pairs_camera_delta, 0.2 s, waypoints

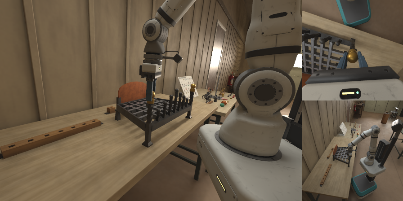R -2 -14 533, -7 96 26, -25 23 -94, 31. Base. Camera 329, 7 -96 -26

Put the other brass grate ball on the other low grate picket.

position x=+0 y=+0 z=+0 rotation rx=+0.0 ry=+0.1 rz=-0.1 grip=+15 | base forward=+0 left=+0 turn_left=+0.0
